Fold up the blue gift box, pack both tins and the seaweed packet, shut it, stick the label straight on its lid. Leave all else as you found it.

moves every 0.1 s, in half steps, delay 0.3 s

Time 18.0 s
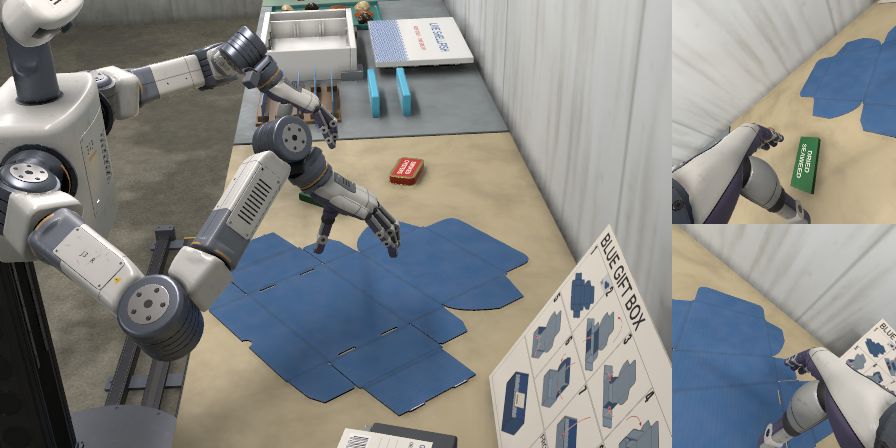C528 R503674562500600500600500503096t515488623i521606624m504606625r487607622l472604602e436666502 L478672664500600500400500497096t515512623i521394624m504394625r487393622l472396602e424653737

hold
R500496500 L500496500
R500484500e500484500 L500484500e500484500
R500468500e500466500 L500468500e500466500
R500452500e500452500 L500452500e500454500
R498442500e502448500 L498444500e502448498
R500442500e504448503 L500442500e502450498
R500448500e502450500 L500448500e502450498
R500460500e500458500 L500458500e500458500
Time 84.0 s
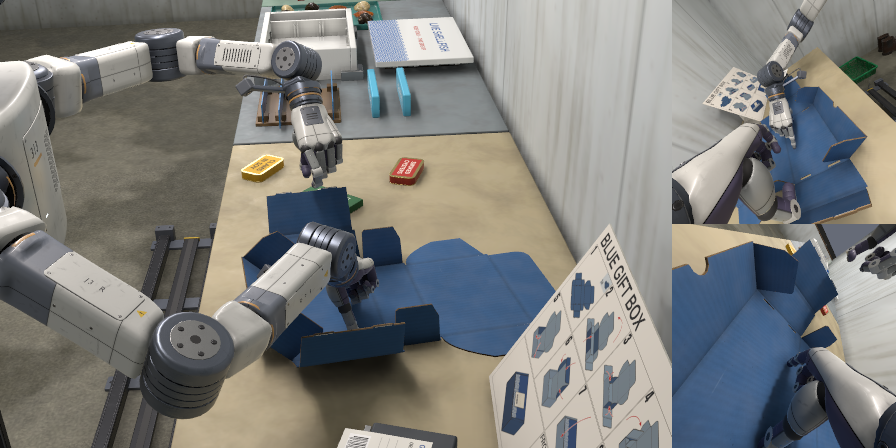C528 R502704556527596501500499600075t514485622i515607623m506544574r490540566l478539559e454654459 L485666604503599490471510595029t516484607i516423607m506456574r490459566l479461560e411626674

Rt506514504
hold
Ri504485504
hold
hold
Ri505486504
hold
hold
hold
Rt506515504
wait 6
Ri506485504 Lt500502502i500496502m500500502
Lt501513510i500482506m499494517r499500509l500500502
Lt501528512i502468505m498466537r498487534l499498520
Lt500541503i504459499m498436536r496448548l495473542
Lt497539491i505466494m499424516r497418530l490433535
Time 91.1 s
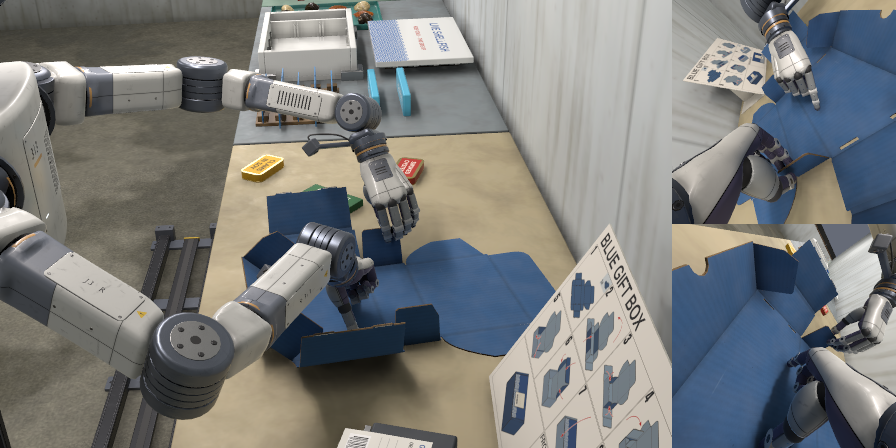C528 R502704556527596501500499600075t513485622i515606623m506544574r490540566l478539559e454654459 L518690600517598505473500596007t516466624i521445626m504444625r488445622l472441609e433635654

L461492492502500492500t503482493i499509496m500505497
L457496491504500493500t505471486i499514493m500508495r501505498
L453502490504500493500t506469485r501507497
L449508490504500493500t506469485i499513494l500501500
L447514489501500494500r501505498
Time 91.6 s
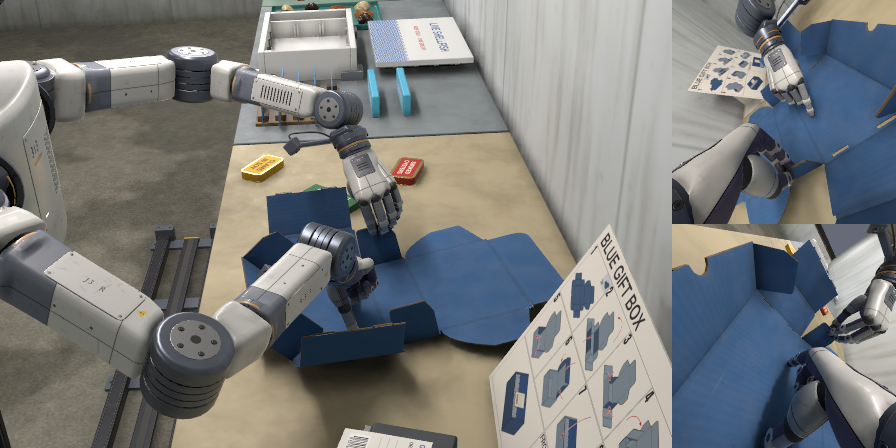C528 R502704556527596502500498600075t514484622i515606623m506544574r490540566l478539559e454654459 L511686599523597506473500596000t514464624i521450625m504448625r487450623l472449610e427632661

L447524489501500496500m501506497r502505498
L451530490501498496500m501505498r502507497e471498523
Ri501485504 L455538491503498496500t508469485
L461542490503494496500
Ri501485504 L470546486502486498500
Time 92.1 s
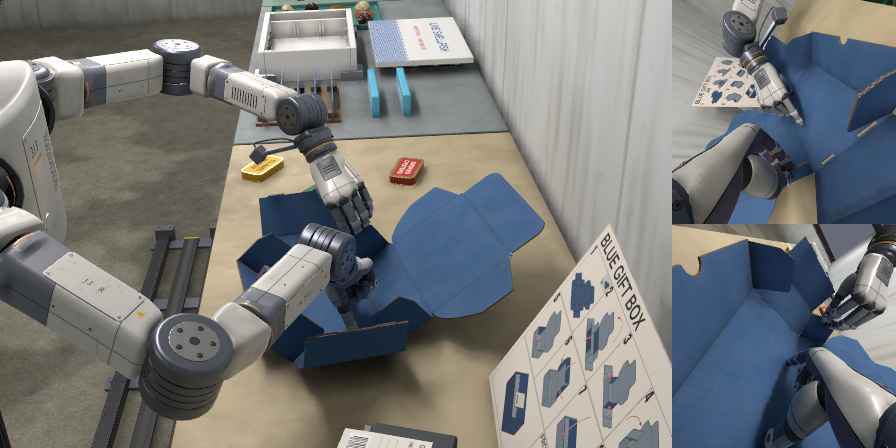C528 R501704556527596503499498600075t513485622i518606624m506544574r490540566l478539559e454654459 L498686597534594509473500596000t512463624i520451625m504450624r487449623l472451609e417631670

Ri500485504 L481544482502474502500
L494538478499462504500t510469486r502509496
Ri500485504 L504536478499456506500l501501499
L508538483498456508500t508469486i499513494m500507497r502507497
Rt508511503 L510540490496462509500
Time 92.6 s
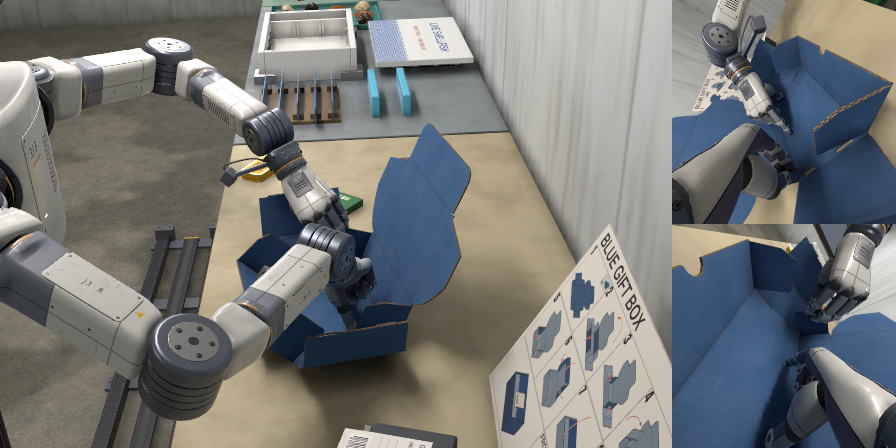C528 R501704556527596502499498600075t512485622i517606624m506544574r490540566l478539559e454654459 L489690592539591515463500593000t511463624i520451624m504449624r486448623l471451609e415633671

Ri500485504 L509546498496474509500
L509546506
L506546511
Lr501506497
hold
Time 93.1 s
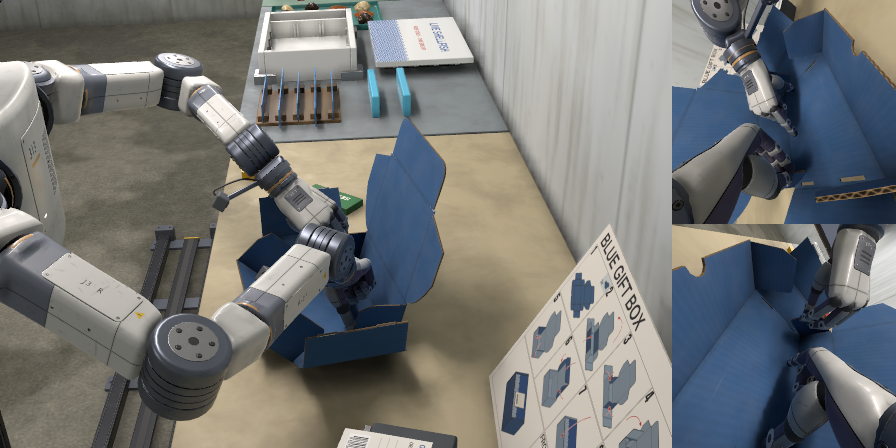C528 R501704556527596502498499600075t511486622i516607623m506544574r490540566l478539559e454654459 L490692587536590524441501581000t510464624i521454624m504450624r487448623l468449609e419639666

hold
L507540516
L501542515
Ri503485504 L493544513
L489544512
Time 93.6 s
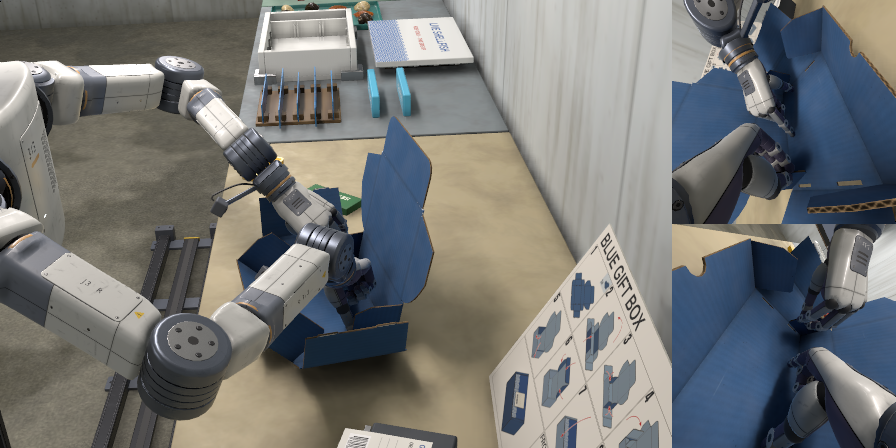C528 R501704555528596501499499600074t511486622i514606623m506544574r490540566l478539559e454654460 L489693587536590525441501581000t510464624i521454624m504450624r487449622l466449609e419640666

L491538513
Rt508510503 L500524510l503503499
L502520509496494507500
Ll500504499
hold
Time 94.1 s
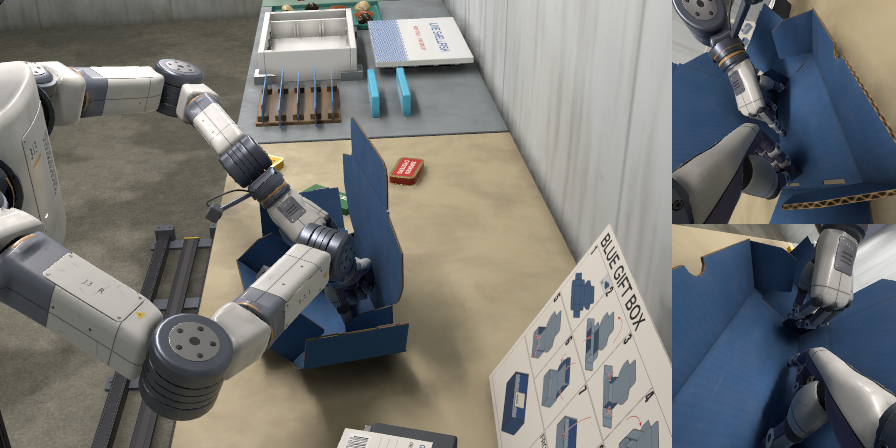C528 R501704556527596502498499600074t512486622i515606623m506544574r490540566l479539559e454654459 L486697587534591525441500581000t510463624i520457622m503450624r487448622l469447610e418641667

Rl500501501
Ll499504499
hold
Ll498504499
Ri503486504
Lt510469486l496504499
hold
Rl500500501
Ll495504499
Rt509510503
Rl499501501
R507548493 L505520507l494504499
R507538493 L505524507
R507520493 L505528507
R507488493i504485504 L505532507t511469486l493504498
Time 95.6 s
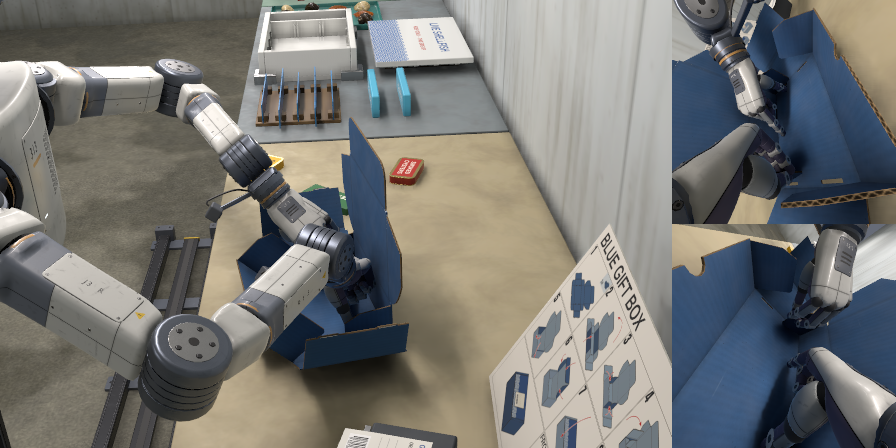C528 R501704556528596502499498600074t511485622i515606624m506544574r490541566l479539559e454654459 L486697587533591524440500580000t510463624i520457622m503450625r486448622l468446611e417641667

R507452495l499500501 L504536509t509469486r502506498l506507498
R505420495501506504500 L502536511
R497410495505514505500t497496499i498508498 L500534510
R489436485510530510500t496494499i497513497e493474464
R480466478518546514500t496494499i497512497l501499500
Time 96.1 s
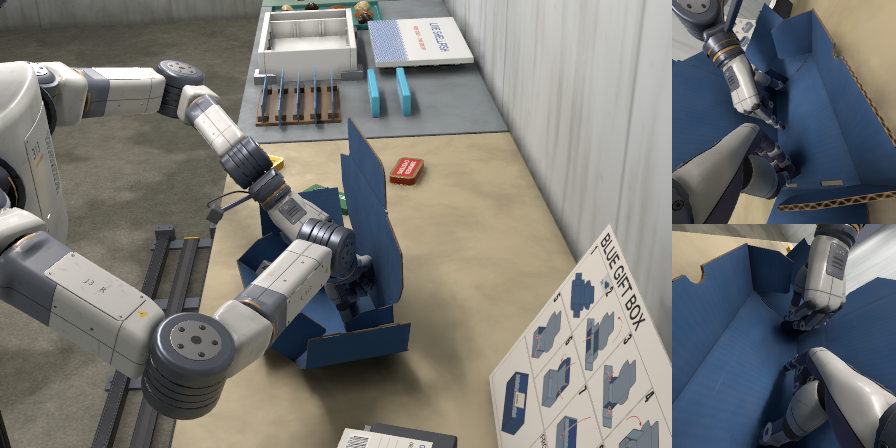C528 R501698554526597501499500600059t520494624i518592627m506544574r490541566l478540560e455650458 L486698587533591524440501580000t510462624i520456623m503449625r487448622l467447610e417642667

R475488470521556517500l501499499
R471492470525558517500i499502499l501500499
R471494470525560517500
R471494470523560517500
R471494470523560517500
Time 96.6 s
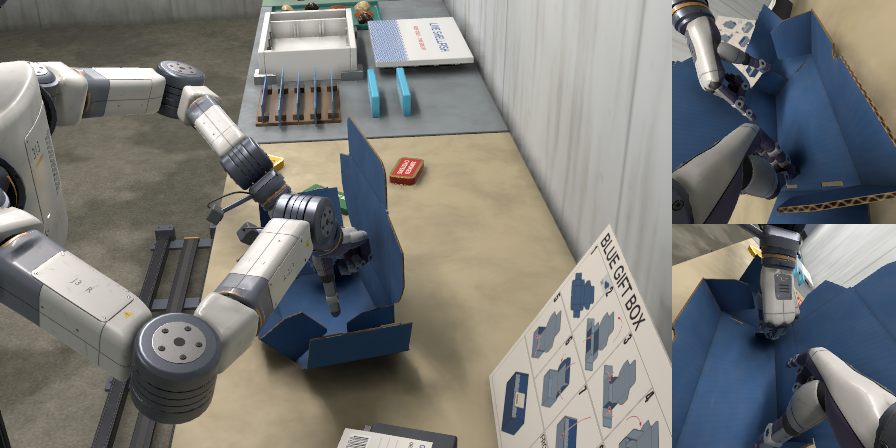C528 R497686550519598505527490596071t516488623i515605624m506544574r490541566l479539560e451648449 L486698586533591524440501580000t509462624i520456623m503449625r487448622l468448610e417642667

R471494470523560517500
R471496470523558517500
R471496470523558517500
R471496470523560517500
R471494470525560517500
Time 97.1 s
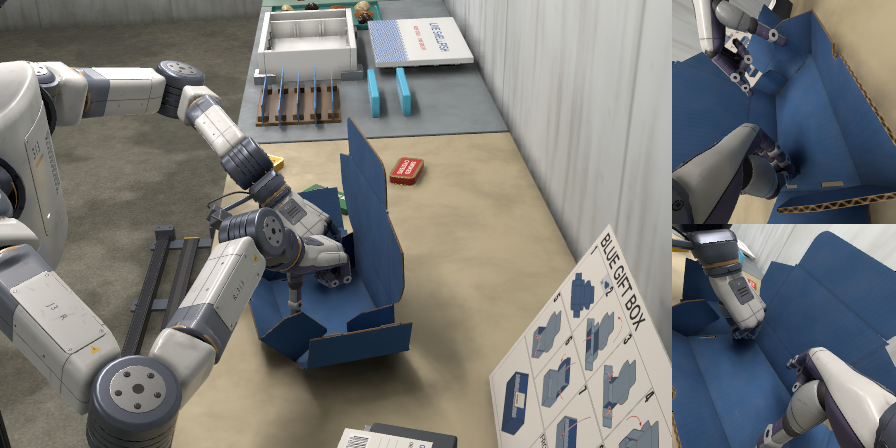C528 R489683542512598518572479566070t515488623i515602625m506544574r490541566l479539560e441655439 L486698586533591524440501580000t509462623i520456623m503449625r487448622l468448610e417642667

R471494472523558517500
R473496472521554517500
R481498482516540511500
R490500490509524508500
R496502497503512505500
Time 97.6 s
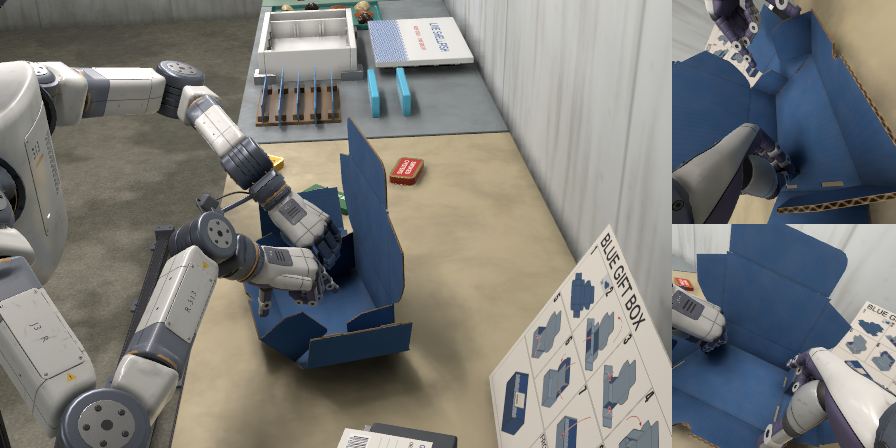C528 R480681535512594533597482518070t515488623i515602625m506544574r490541566l479539560e432662436 L486698586533591524440501580000t509462623i520456623m503449625r487448622l468448610e417642667

hold
hold
hold
hold
hold
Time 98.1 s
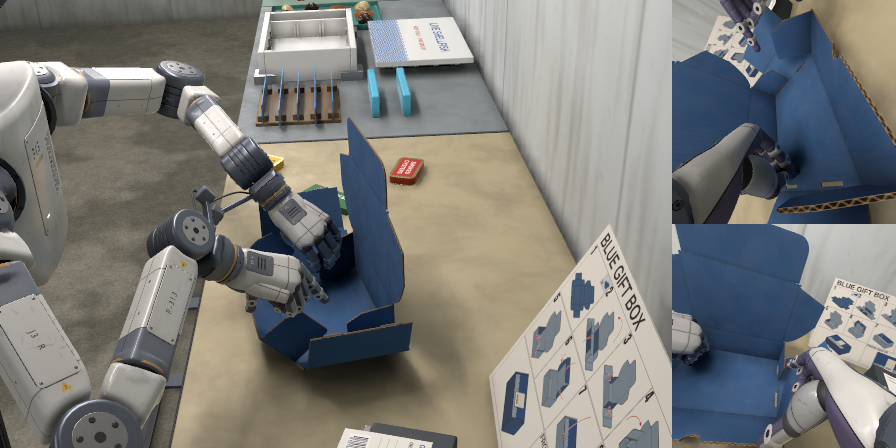C528 R477680532514591538599487496070t515488623i515602625m506544574r490541566l479539560e429666437 L486698586533591524440501580000t509462623i520456623m503449625r487448622l468448610e417642667

R503500505e504494499
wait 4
Rt500499500i500504499
Rt500495498i501510496m500502509r500500503
R504502503t498487494i503515493m498520531r499505523l501497509
Rt499482489i505523486m498558540r496535546l498513536
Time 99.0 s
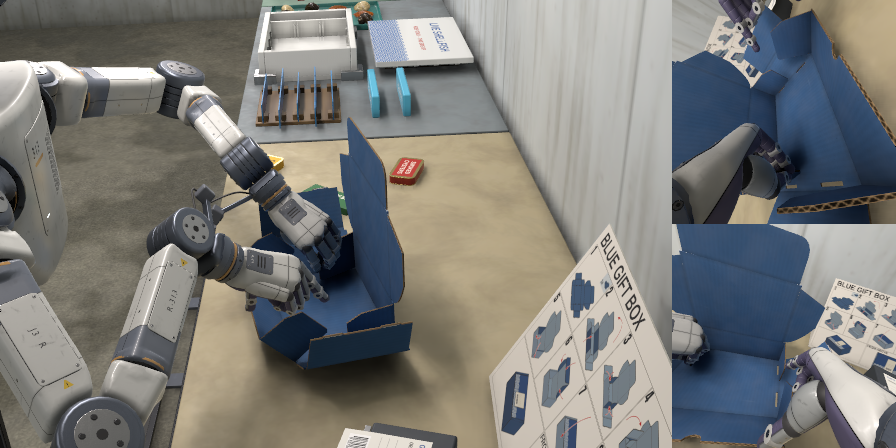C528 R477680532514592538599487496070t515488623i515602625m506544574r490541566l479539560e430665437 L486698586533591524440501580000t509462623i520456623m503449625r487448622l468448610e417642667

Rt500482486i505518486m498580523r496575539l493553543
Rt504487489m500562504r494584513l490582517
Rt502494493m501531493r501555493l492572488
Rt499498497m500512495l497538478
Ri500501499r503507496
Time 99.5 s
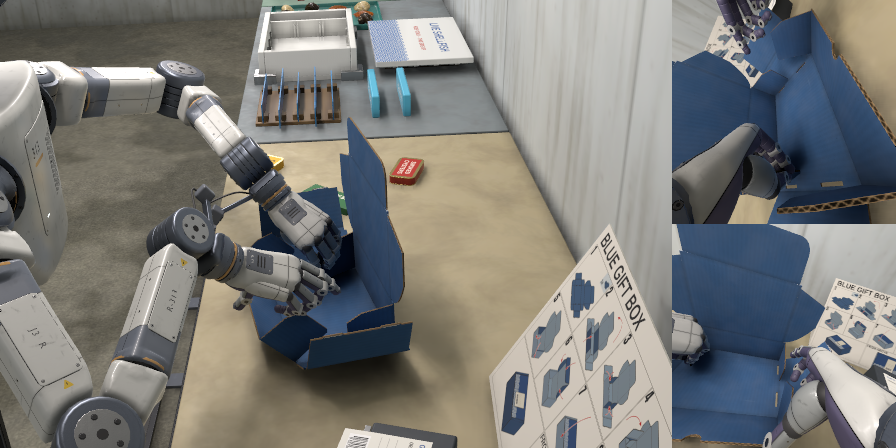C528 R477680532514592538599487496096t515470613i520626612m503595617r486573613l477552597e430665437 L486698586533591524440501580000t509462623i520456623m503449625r487448622l468448610e417642667

R504506503500500498500t499501501i500500501m500502499r501500501l501500500
R501510504500502492500t500505504i500497502m500498501
R499518504500506482500t500504504i500495504m500496504r500495504l502495505
R494524507499510473500t500504504i500494505r500495504
R493530507501512467500t500508507i500491508m500491508r500495504l501495505
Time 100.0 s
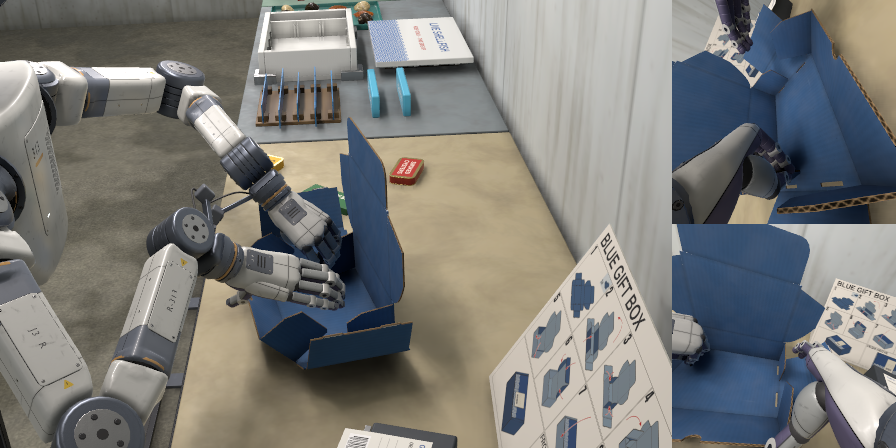C528 R477680532515591538599486496096t515465607i521630608m504629609r487629606l470623586e429665437 L486698586533591524440501580000t509462623i520456623m503449625r487448622l468448610e417642667

R492530509501514465500t500505504i500499501m500499500r500496503l500500501
R494530509501514465500t500498499i500498502m500498502r500498502l500497503
R496528507501512465500t500502502i500495504m500495504r500496503
R502522509501508476500t500501501i500494504m500496504r500496503e478522508
R517512506499500496500t500503502i500495503m500494504r500496503e505500503
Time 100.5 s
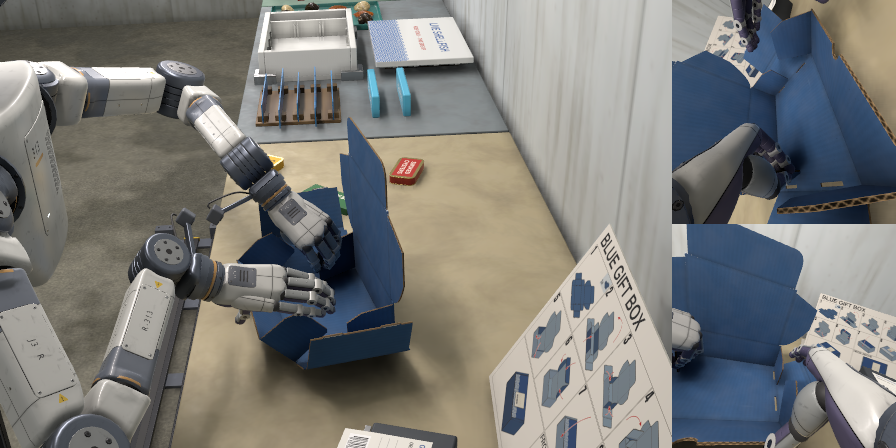C528 R476685533537586536593465489096t515473615i521621615m504622615r487622612l472616594e423673438 L486698586533591524440501580000t509462623i520456623m503449625r487448622l468448610e417642667

R533500507499494514500t500502501i500498501e529482498
R546494505498488528500t500503501
R550492506497486534500t500505502i500497501r500497502l500497502
R552494506497486534500t500505502i500496502m500498500r500494504l500495504
R552498506499486535500t500500501i501500500m500500501r500500499l500501499
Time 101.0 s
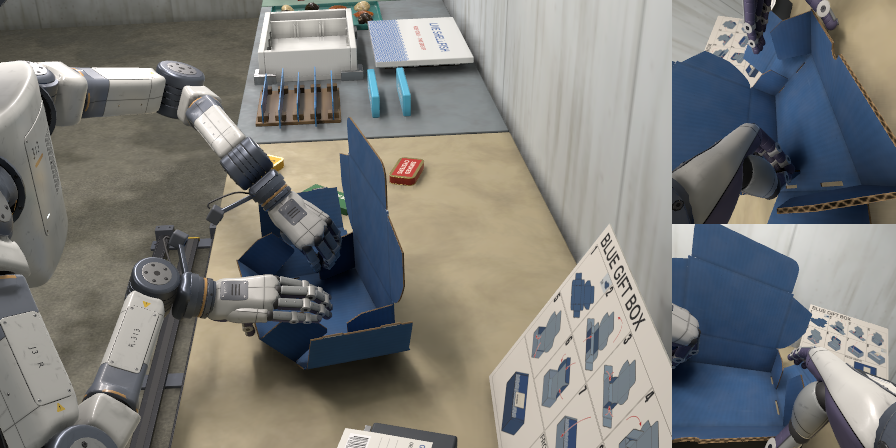C528 R478689534547581535588455486096t515475616i521616618m504616619r487617616l472613596e422675440 L486698586533591524440501580000t509462623i520456623m503449625r487448622l468448610e417642667

R547506508499488533500t501501501i500502499m500501500r500502499
R541512508498488530500m500501500r500503498
R528514514500492522500t499502500
R517516516499494516500
R509518514499494516500
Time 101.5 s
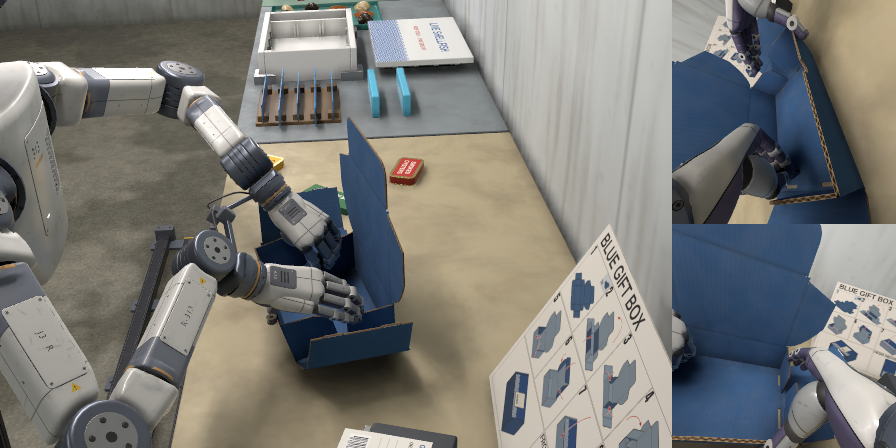C528 R488688535520590537598480496096t516477617i521614619m504616620r487615616l472611597e431668440 L486698586533591524440501580000t509462623i520456623m503449625r487448622l468448610e417642667

R508522512498492518500 L500532510
R509526506500490522500
R509528504500490522500t501500500m503497501e514486503
R510526502498490520500
R507524504499492516500m504495502
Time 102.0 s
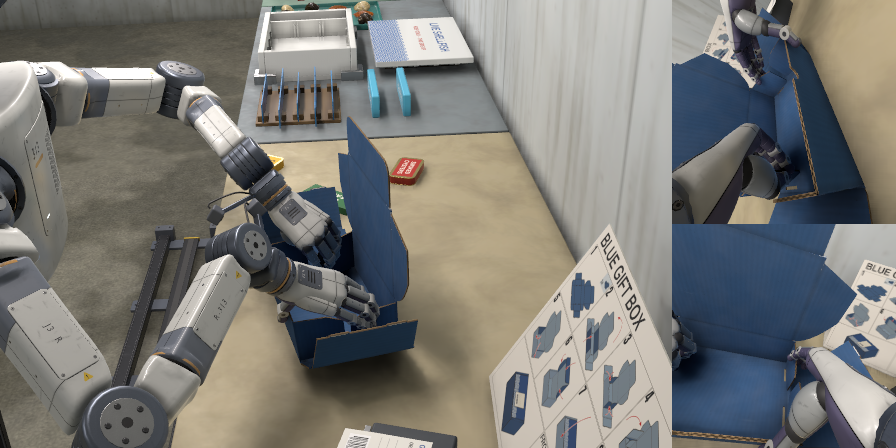C528 R491691538501593537600498503096t516479617i521615618m501619619r487616616l472611597e436665443 L486698587533591524440501580000t509461623i520455623m503449625r488448622l469449610e417642667

R505522503m505494503
Rt497500500m506492503
Ri497500500
Rt495500501m507491504
Ri496501500m507490504
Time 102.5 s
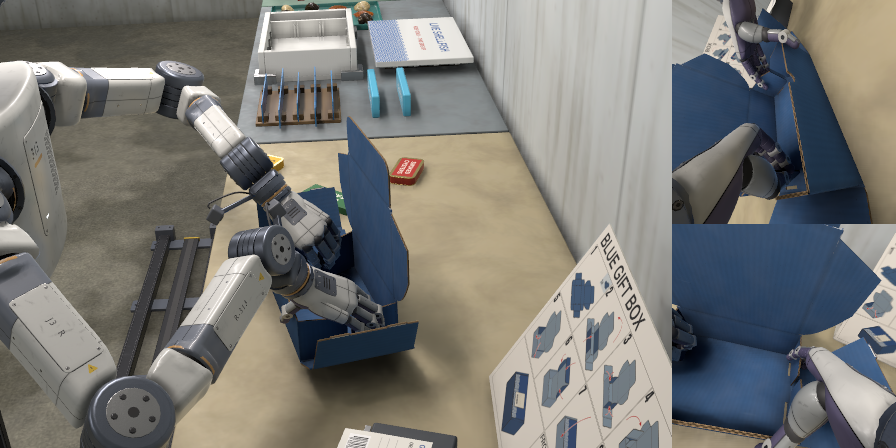C528 R492694537489592537599508507096t519478617i523615619m500620618r487616616l472612597e438663443 L486698587533591524440501580000t509461623i520455623m503449625r487448622l469449610e417642667

hold
Rt494503500i495501499m508489503
Ri495500499m508488503 L500528508
Rt494504501m509488503 L500520510t508475490i499508496m501506497r501505498l504503499
R501518504501496506500t496502501i494500499m509487504 L503510515498502508500t503489497i500503499m501503499r500502499l502501500
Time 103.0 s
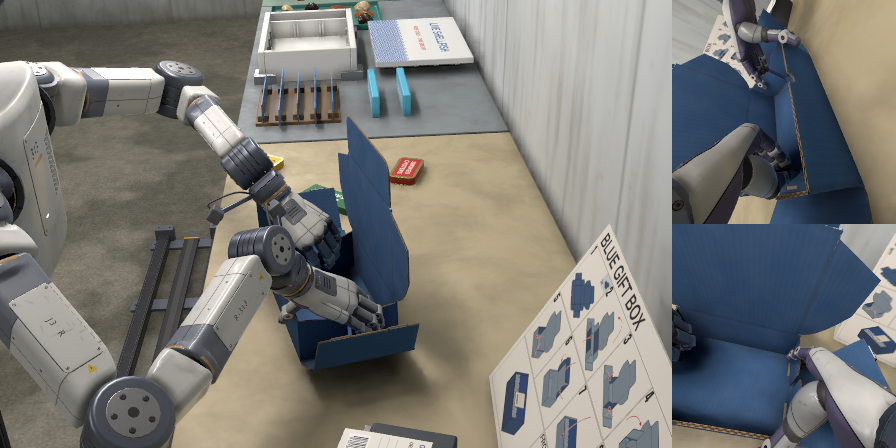C528 R492694537490592537599508507096t518475617i523616619m501619619r487616616l472612597e438663443 L486698587533591524440501580000t509461623i520455623m503449625r487448622l469449610e417642667

Rt497502501i494501499m510486504 L506500522496506509500t500501500i500499500m500499500r500499500l500499500
Rt498502501m510485504 L509494528494512509500t500503500i501497500m500498500r500498500l501499500
R500518502t497502501i493502499m510484504 L512486533494514509500t500500499i500499500m500501500r500501500l500500499e488462518
Rm510483504 L511482535494518509500t500502500i500498500m500499500r500499500l499498500
Rt494503501i491501499m510483504 L513478535494518509500t500504500i500496500m500497499r500497500l499497500
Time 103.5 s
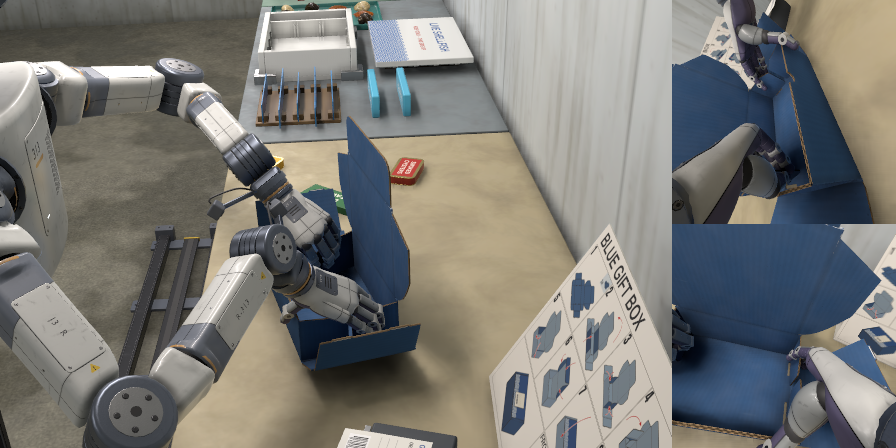C528 R492694538489593536599508508096t519478617i523614619m501620618r487616616l472612597e439663444 L486697588530593522443499582000t510462624i520454623m504447625r487447623l469447611e416639669

Rt494503501m510482504 L512474533494518509500t503513500i501480501m500489499r500487499l502482499
Rt494503501i491500499 L513466527494514507500t504505500i500487502m500495500r500493499l500488499
Ri490500499m510481504 L509450516495510505500t506513500i500485502m500489501r501492499l503486497
Rm510481504 L505432503t503503501i500494501m500494501r500496499l502496499
Rt498503501m509480504 L489416506492500498500t501506500i500490500m501489500r501493499l502493500
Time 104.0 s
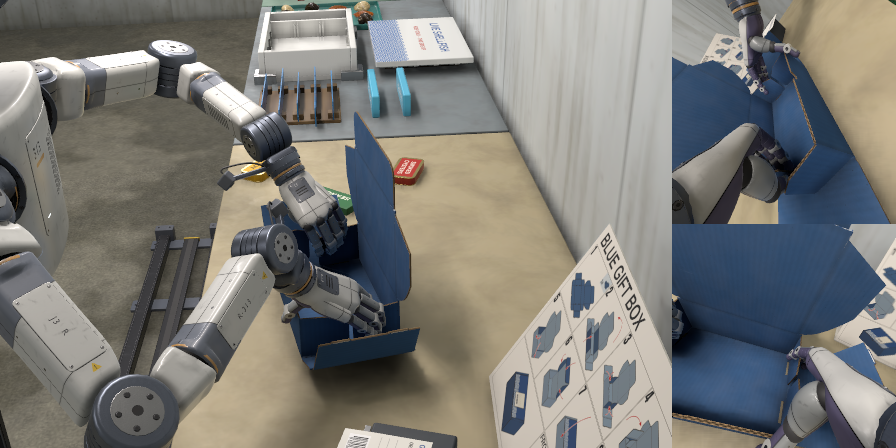C528 R492694538489593536599509508096t518478617i523616619m503619619r487616616l472612597e439663444 L487692594526595514455499589008t510467624i521447623m503443625r487442623l470440611e414632672

L467410514482498496500t500500501i500496500m501496500r500493499l500499501
Rt499503501m509480504 L439418541471496492500t500507500i500490500m500490500r500488500l500493500
Ri491500499m509479503 L423432568463494490500t500502500i500497500m500497500r500496500l500498500
Rt500502501 L422464592459494490500t500509500i500491500m500491500r500492500l500491500
L434492605457494491500r500495500l500494500
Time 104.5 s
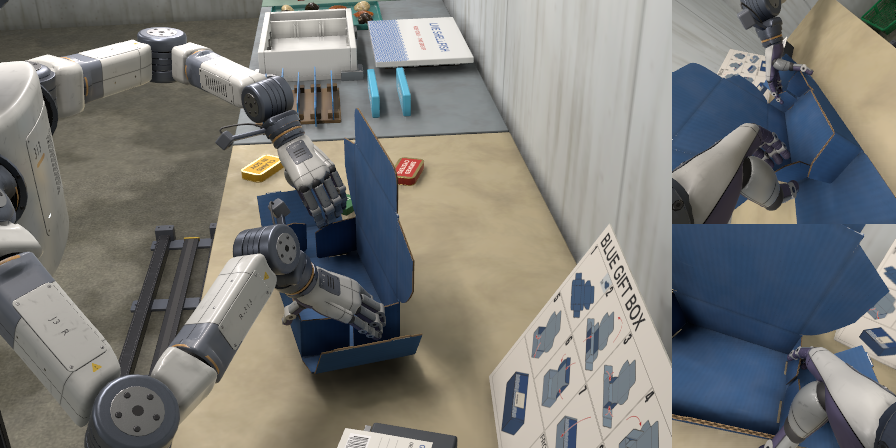C528 R493694537488592536599509508096t515478617i522616619m504618619r487616616l472612597e439663443 L485675597526596506459505591034t515478624i521430625m504429625r488430621l473425609e408626676

Rt500502501m509478503 L456524607459494492500
Rt500502501 L478546606463494492500i500498500
L493558593467494491500
Rt500502501 L503552564477496493500
Rm509478503 L509538537485496495500
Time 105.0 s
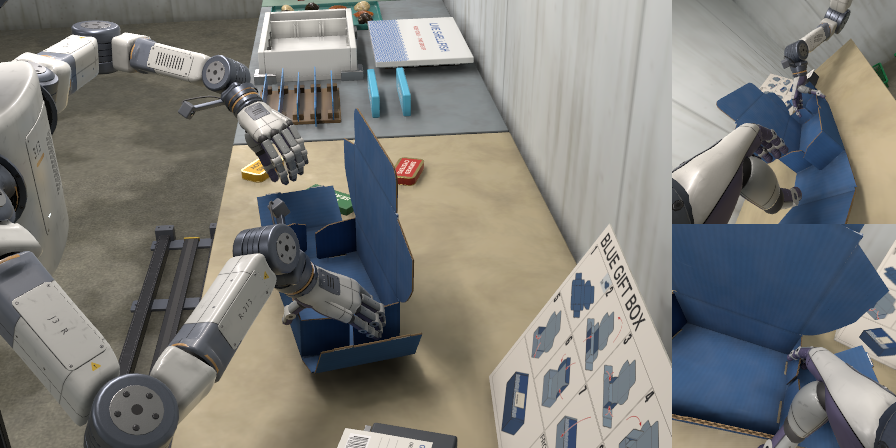C528 R493694537488593536599509509096t516478617i522615619m503617619r487616616l472612597e439663443 L468668619535590474456541580053t515487625i521420625m504419626r488419621l473417609e368624687

L513528517489498496500e505522497
Ri490500498 L513528515490498498500e507528497
Rm510477503 L511530515490500498500e503534496
Ri490501498 L511526517490498498500e501542494
L509528518490498498500e495544493
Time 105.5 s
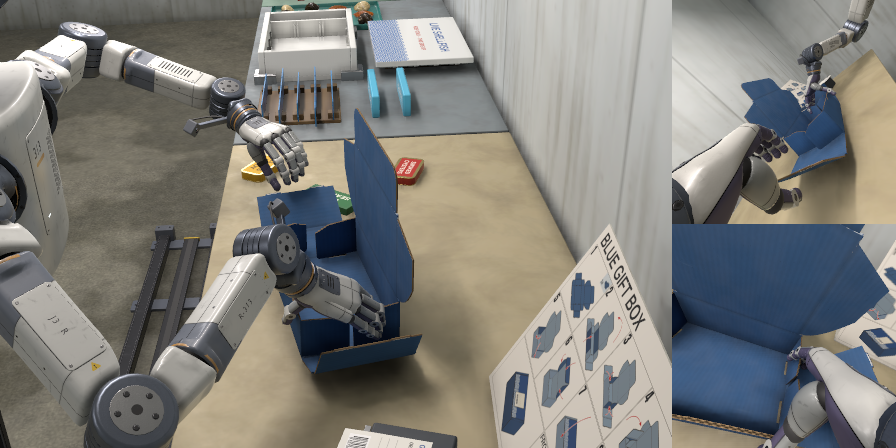C528 R493694537488593536599509509096t517478617i522615619m504617619r487616616l472612597e439663443 L469677631541583461456555571053t515487625i521419625m504419626r488419621l473416609e366626687

L511530518490498498500e500544492
Ri490502498 L513528515492498498500e502538492
L512524511492498498500e506532493
Ri490503498m510476504 L507514506e503522495
Le500508498
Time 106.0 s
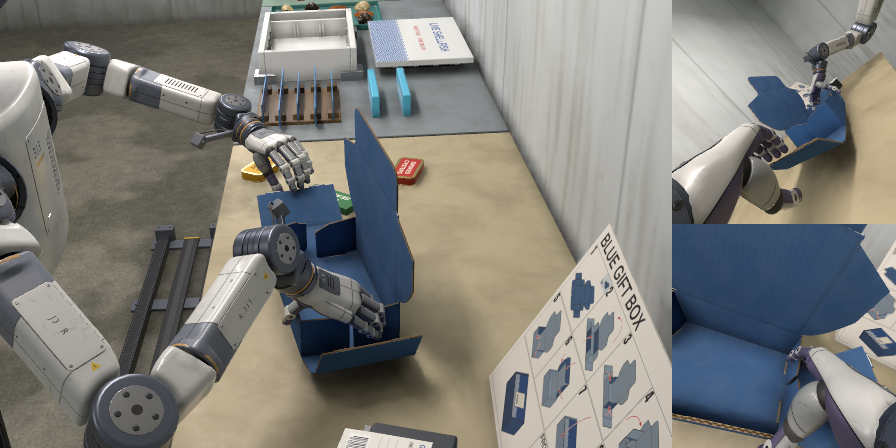C528 R493694537488593536599509509096t516478617i521614619m504617619r487616616l472612597e439663443 L471683634543578455456562565053t515487625i521419625m504419626r488419621l473416609e367636685

Ri489503498
hold
Ri489501498
hold
hold
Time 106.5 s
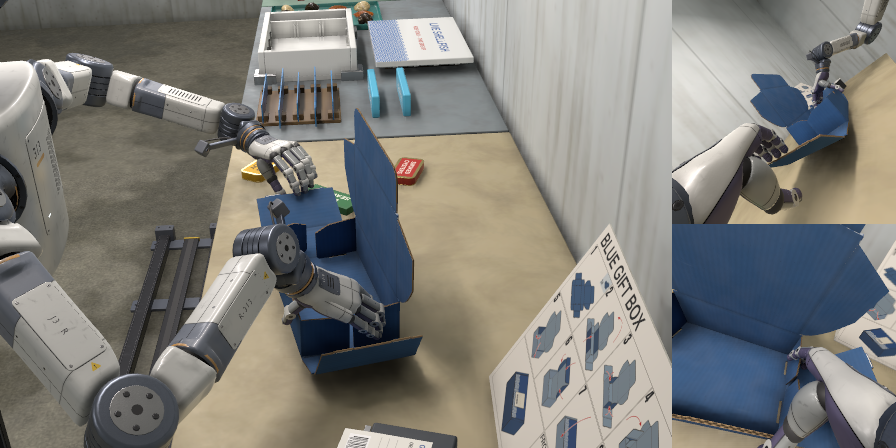C528 R493694537489593536599509509096t517478617i522616619m504617619r487616616l472612597e439663443 L472686636544576452456564563053t515487625i521419625m504419626r488419621l473416609e367641684

L498498500
Rm510476503 L496498499
Ri489501497
Rm510475503
Rt499503501
hold
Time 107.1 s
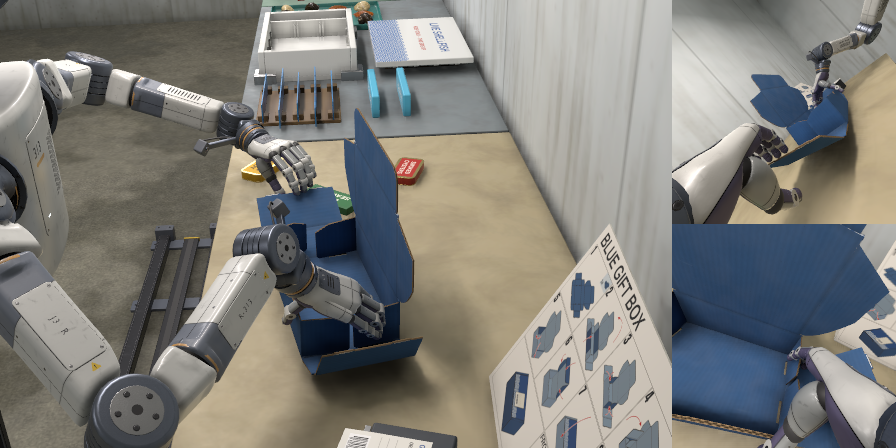C528 R493694537489593536599509509096t517478617i521616619m504617620r487616616l472612597e439663443 L472686636544576453456564563053t515487625i521419625m504419626r488419621l473416609e367640685

L502500500
R495518505501500504500i488504497 L502488500
R495518505499500504500 L502474500e494496501
R494518507497500504500t499501501i489504497 L504460491504504503500e496496501
R494520509496500501500 L505454475509508506500e502500500
R494520509496500501500 L511460447518512510500e523506499
R494520507494500501500t500502502i489504497m511475503 L513474425526516513500
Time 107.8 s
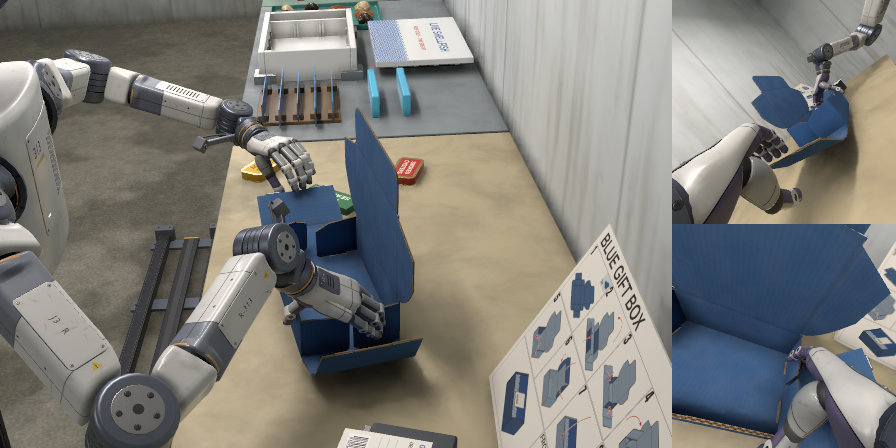C528 R493694537489593535599509509096t516479618i521615619m504617619r487616616l472612597e439663444 L472683635544576452456564563053t515487625i521419625m504419626r488419621l473416609e366639685

R494520507494500501500t500503502 L516486411531520517500
R494520509494500501500 L516488409533522517500
R494520507496500501500m511474503 L516488409533522517500
R494520507496500501500t500506503 L515488409533520517500
Rt500507503i490502498 L515488409531518517500
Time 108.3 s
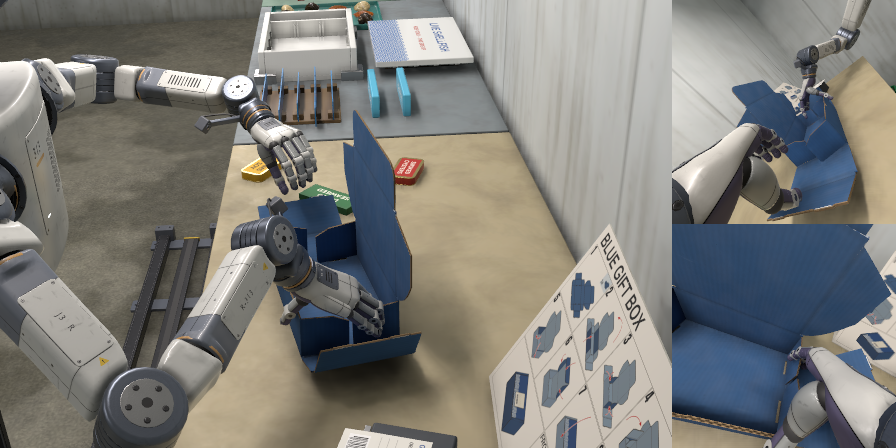C528 R492694538491596528599508508096t515475617i521616618m504616620r487616616l472612597e442663447 L473675620530588464460546580053t515487625i521419625m504419626r488419621l473416609e378642683

R495520505499500504500t500508503 L514492419529516516500
L512494441522514513500
Rt500508503i490501498 L507498467513508507500
Rt500508503 L502500488
Ri490501498
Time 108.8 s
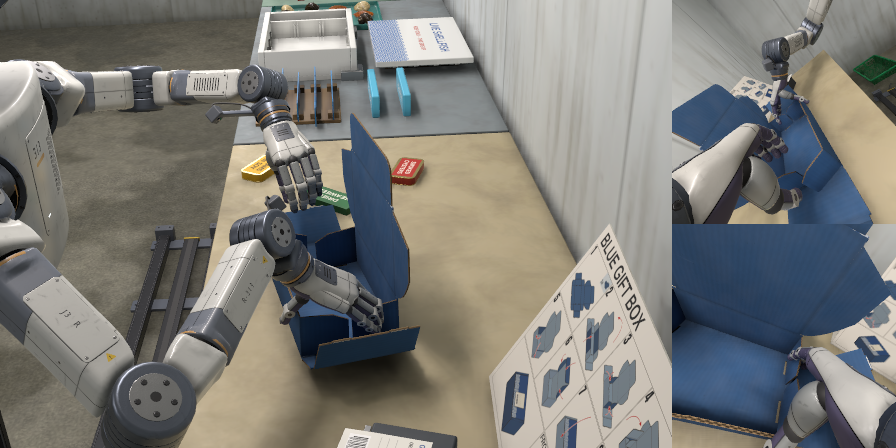C528 R492694539491597523599507508096t515476617i521617618m504616620r487616616l472612597e443663449 L475672599513598486471517594053t515487625i521419625m504419626r488419621l473416609e402645675

Ri490501497
hold
hold
Rt501507502
Rt501507503 L504508503
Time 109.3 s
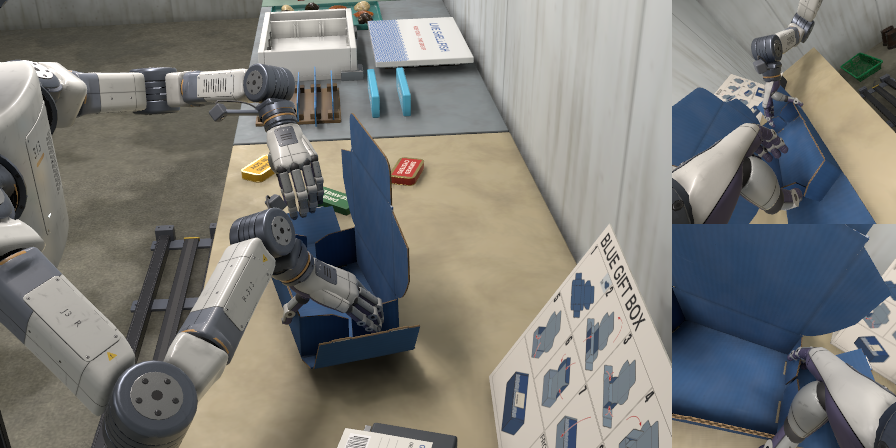C528 R492694539492597523599507507096t515478617i521615619m504616620r487616616l472612597e443663449 L476672596511599489472514595053t515487625i521419625m504419626r488419621l473416609e404645674

L504520501
Ri491505497 L504536499
Rt501506502 L504554499e494512499
L506564499
L507568497
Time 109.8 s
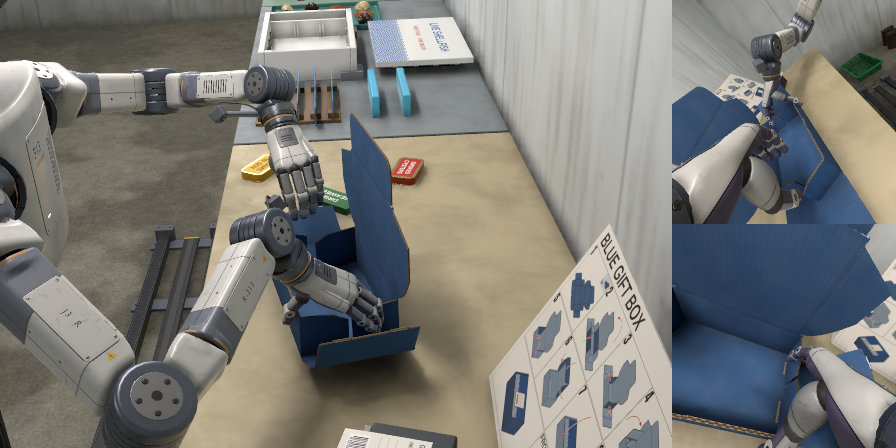C528 R492694539492597523599507507096t515479618i521613619m504616620r487616616l472612597e443663449 L476673596511599489472514595053t515487625i521419625m504419626r488419621l473416609e404645674

Rt501504502 L508560491500500502500
L510540480
Ri490504497 L510522469
Rt500504502 L512508462
Rm511475503 L514504460
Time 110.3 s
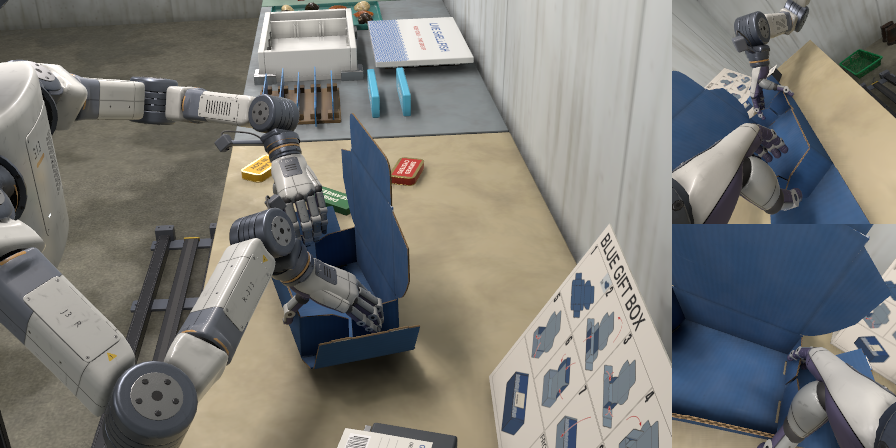C528 R492694539492597523599507507096t516480618i521615619m504616620r487616616l472612597e443663449 L477688595510599489472514595053t515487625i521419625m504419626r488419621l473416609e403650673

L515502458
Ri491503497 L512502464
L508500479
L503496496
Rm511475503 L499486516
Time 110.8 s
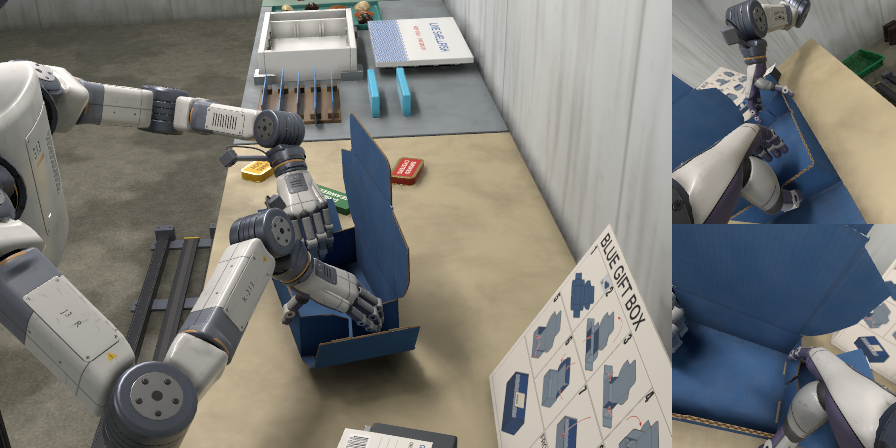C528 R492694539492597523599507508096t515478618i521616619m504616620r487616616l472612597e443663449 L479690586510599489472514595054t515488625i521419625m504419626r488419621l473416609e409653668

L494468529
L494446531
L494430527498500500500
Rt500504503 L496420528496498499500
L495422544493496496500e474462529
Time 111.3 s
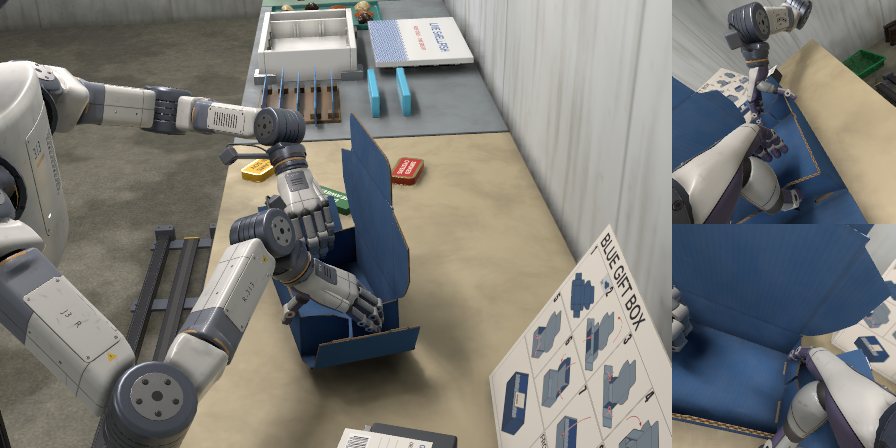C528 R492694539492597523599507507096t515478617i521615619m504616620r487616616l472612597e443663449 L479686587510599489472514595054t515488625i521419625m504419626r488419621l473416609e409651669

L493434576483490492500
Rt501508503 L490456608474484487500
L487484632469480483500
Rt501509503 L486512640465480483500
Rt501508503 L486538636465480483500
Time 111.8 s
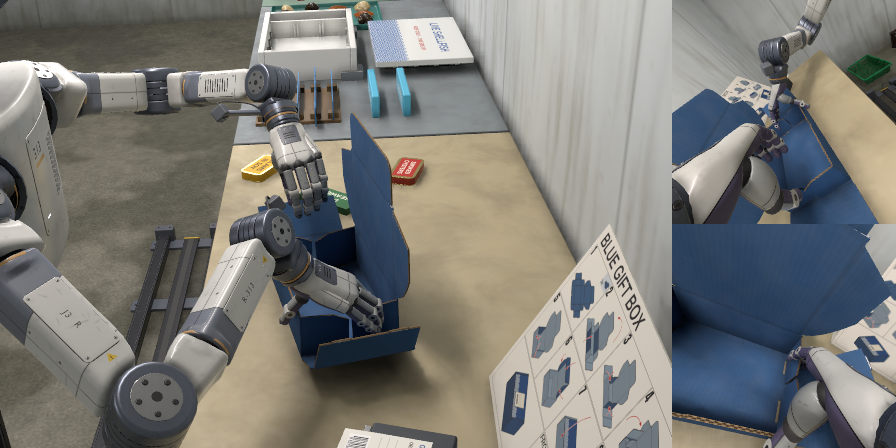C528 R492694539492597524599507508096t515475617i521615619m504616620r487616616l472612597e443663449 L477668599515597481469522592054t515488625i521419625m504419626r488419621l473416609e397643678

Rt500508503i490504497 L488560626465478483500e403490515
L492586609467478483500e430506504
L493592582470482486500e455532493
L497574546480488490500e474546487
L500544520489494494500e484540487
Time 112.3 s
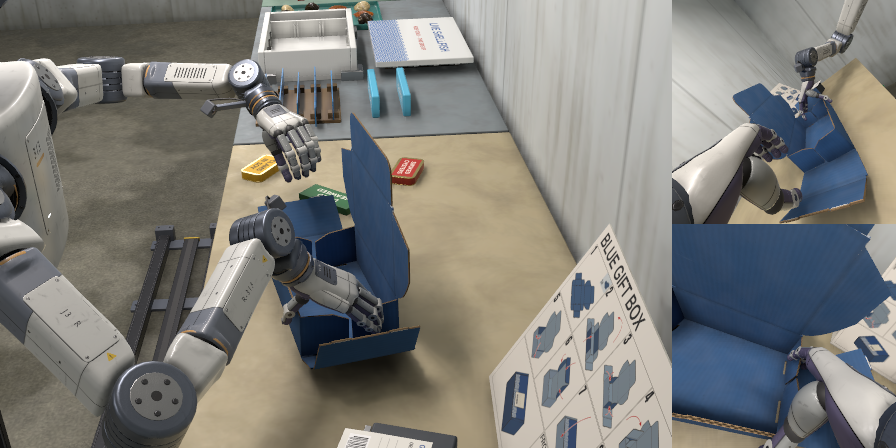C528 R492694539492597523600507507096t515478617i521615619m504616620r487616616l472612597e443663449 L474671627532586460460550577054t515488625i521419625m504419626r488419621l473416609e373641684

Rt501507503 L501520506e496526491
hold
hold
Ri490503497
Rm511476503 L502502500
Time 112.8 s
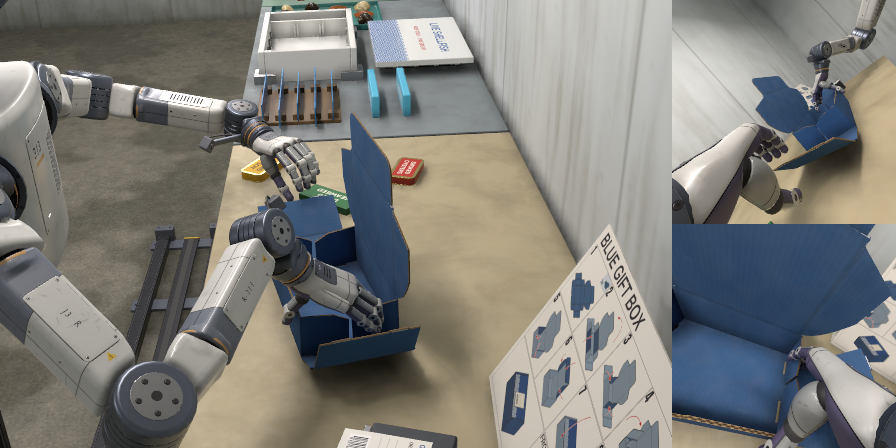C528 R492694539492597523600507507096t515478618i521616618m504616620r487616616l472612597e443663449 L474686639543576451458565564054t515488625i521419625m504419626r488419621l473416609e367649682

Ri490502497 L501514504
L500530510500498500500e496528489
L499550514e496550479
L500562512e496566469
Rt501506503 L506550489496500499500e501566465
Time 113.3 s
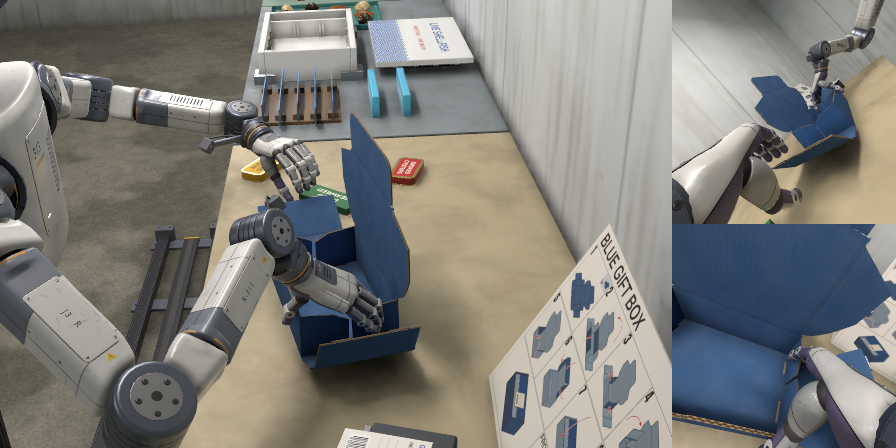C528 R492694539492597523599507507096t515478618i521614619m504616620r487616616l472612597e443663449 L473688640543576451458565564054t515488625i521419625m504419626r488419621l473416609e366651681

Ri490505496 L515530458495500497500
R496518501503500505500 L522510433493500494500
L523514417493502494500i502496501
L524518411493504496500i502496502
Rt504507503 L527524416495506497500i502507501
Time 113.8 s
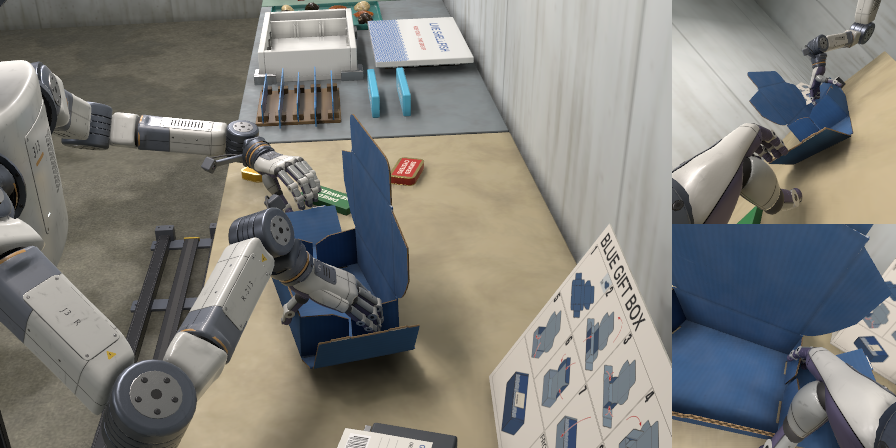C528 R492694539492597523600507507096t514478618i521615618m504616620r487616616l472612597e443663449 L475695638546573449459568561052t515488625i519422624m504419626r488419621l473416609e366662675

Ri489503497 L527512426495512497500i502518502e537530477
L525502436493516494500i501521501e545524479
Rt503507503i488503498 L526490444495520495500i501520500
Rm512478503 L523480449496522497500i501515499
L523470456500522502500
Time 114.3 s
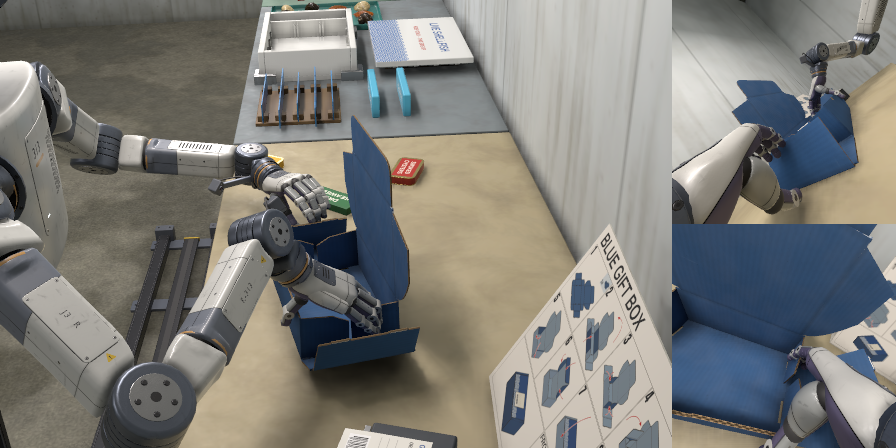C528 R492694539492597523600506507096t515478618i522615618m504615620r487616616l472612597e443663449 L480695617546565439468576556057t515488625i521413626m504419626r488419621l473416609e374674667

L525466456501522506500i500502500
Rm512479503 L527466457502520511500t503494500i499494500
Ri488500498 L529468459503520517500t503494500i499492501
Rt501507502m512480503 L528476461507518524500t503495500
Ri487499499 L531484459515516528500i500496500
